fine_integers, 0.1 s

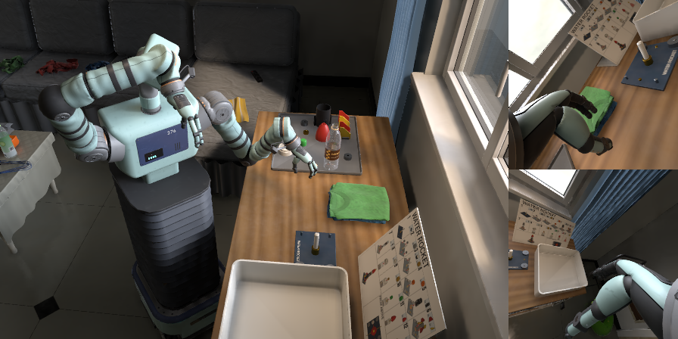R 405 -10 568, 0 0 -100, 100 0 0, 81, tips 13 -10 103, 18 89 104, 3 90 105. L 337 451 165, 1 1 -100, -86 -51 -1, 48, tips 12 -9 104, 18 -69 105, 3 -69 105. Base. Camera 1327 -385 1242, -66 41 -63, 54 84 -2
40471,-1026,56762,-22211,-22212,-21,8060,1260,-1035,10330,1782,8898,10428,339,8962,10528,33718,45088,16453,-27234,15473,-27,4775,1246,-886,10436,1798,-6930,10517,301,-6913,10511,0,0,0

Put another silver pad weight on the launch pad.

40450,-1018,56770,-22221,-22216,-18,8060,1258,-1031,10331,1784,8895,10429,337,8960,10529,29163,48836,16553,-27758,14519,126,4774,1249,-879,10436,1793,-6911,10516,304,-6979,10505,4,1,0
